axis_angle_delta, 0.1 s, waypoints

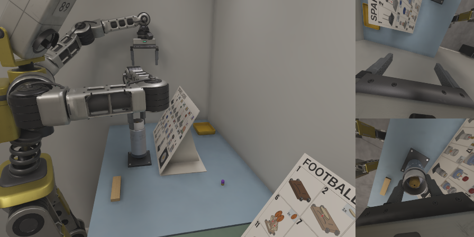R 387 -1 1031, 0 0 -100, 92 39 0, 54. L 547 281 1241, 0 0 -100, -96 27 0, 110. Base. Camera 87 -863 1397, 47 81 -35, 87 -50 1

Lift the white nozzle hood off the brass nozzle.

right position: 0.0 0.0 1.2; rotation: 0.24 0.87 0.43 0.7; gripper: 4.4
left position: -0.1 0.0 0.0; rotation: -0.02 -0.02 -1.00 0.5
base: 0.0 0.0 0.0
